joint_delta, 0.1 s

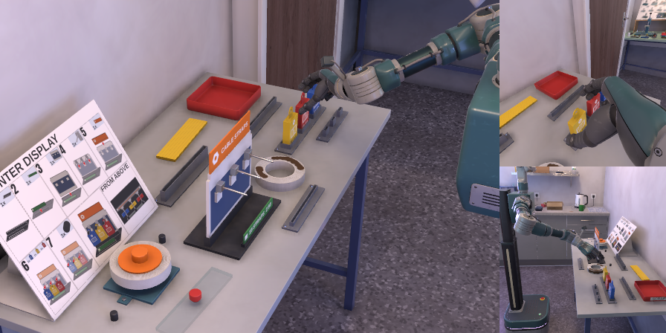R joints 65 77 -91 111 6 -64 151, 573 -413 949, 69 8 -72, 30 -94 19, 76, tips 15 1 125, 24 92 126, 7 92 126, -10 41 66, -21 39 59. Torso joints 722. Base. Camera -11 1247 1893, 34 -76 -55, -91 -41 0

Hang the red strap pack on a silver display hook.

R486509475440475532619499t500501500i500500500m500500500r500500500l500500499 B500500500
